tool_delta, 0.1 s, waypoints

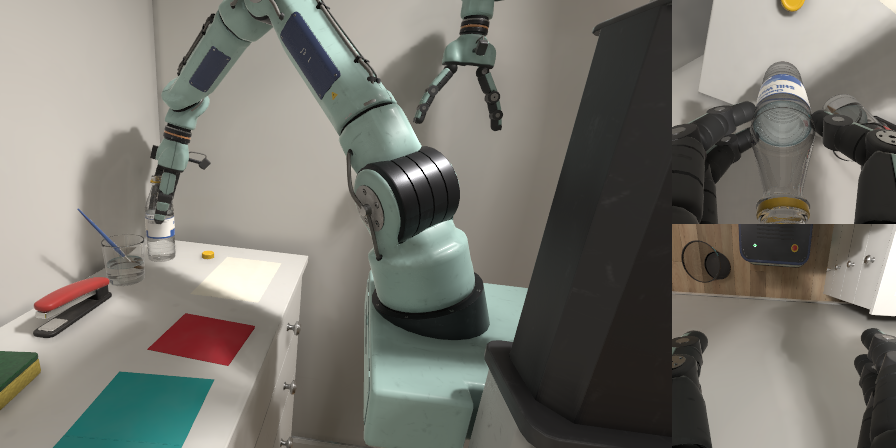R 288 -21 866, 0 100 0, -100 0 8, 152, tips 0 -92 177, 15 90 178, -15 90 178. L -412 261 834, -22 97 -11, 43 0 -91, 54, tips 0 38 176, 15 -37 178, -15 -38 178. Camera 1237, 3 29 96, 100 -9 0

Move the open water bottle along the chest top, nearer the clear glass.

R500500500 L500500499500500500483t500483496i500514497m500513497
